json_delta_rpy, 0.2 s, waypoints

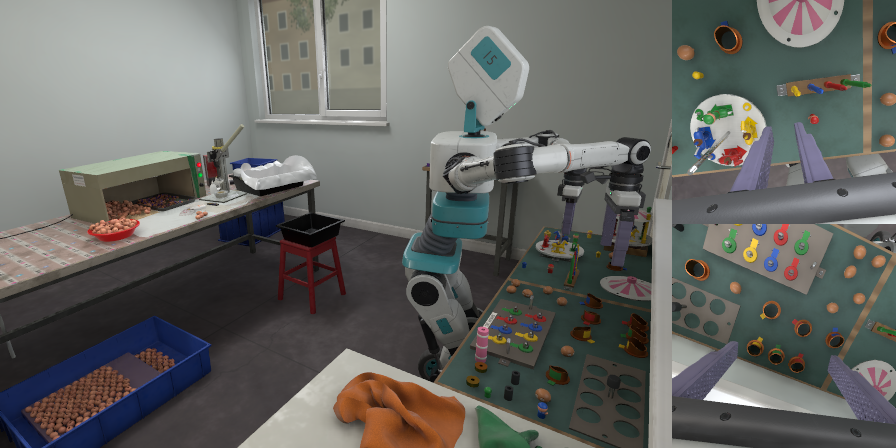R 440 -363 1002, 0 0 -100, 4 100 0, 128. L 407 51 912, -1 1 -100, -27 -96 0, 31. Base. Camera 114 -1532 1448, -33 89 -33, 94 33 -4

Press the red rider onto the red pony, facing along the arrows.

{"right": {"position": {"x": -0.1, "y": 0.1, "z": 0.4}}, "left": {"position": {"x": -12.9, "y": -26.9, "z": -21.6}, "rotation": {"roll": -0.3, "pitch": -0.3, "yaw": -21.3}}}
